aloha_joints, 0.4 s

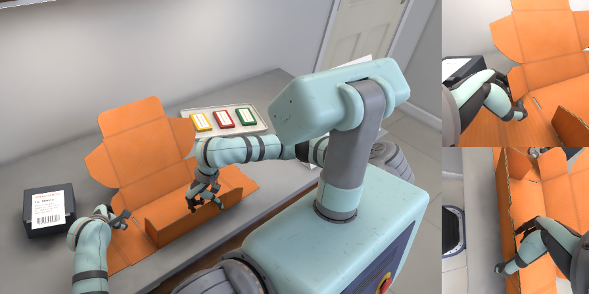R joints 59 35 -56 108 95 -114 72, 404 -68 833, -38 -31 -87, 67 55 -49, 49, tips 14 -7 102, 14 74 107, 6 37 62. L joints 21 30 -14 106 64 -66 59, 513 137 834, 1 -66 -75, -100 -1 0, 14, tips 14 -21 91, 14 -59 92, 6 -36 62. Torso joints 229. Base. Camera -118 450 1669, 54 -56 -63, -66 -75 10
[0.372, 0.526, -0.250, 1.857, 1.120, -1.158, 1.037, 0.17, 0.014, -0.021, 0.091, 0.014, -0.059, 0.092, 0.006, -0.036, 0.062, 1.024, 0.612, -0.986, 1.877, 1.661, -1.991, 1.261, 0.61, 0.014, -0.007, 0.102, 0.014, 0.074, 0.107, 0.006, 0.037, 0.062, 0.229, 0.000, 0.000, 0.000]

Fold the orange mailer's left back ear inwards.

[0.395, 0.449, -0.313, 1.912, 1.020, -1.211, 1.150, 0.16, 0.014, -0.021, 0.091, 0.014, -0.057, 0.091, 0.005, -0.036, 0.062, 1.019, 0.610, -0.989, 1.867, 1.659, -1.990, 1.253, 0.63, 0.017, -0.007, 0.102, 0.013, 0.080, 0.106, 0.006, 0.037, 0.062, 0.229, 0.000, 0.000, 0.000]
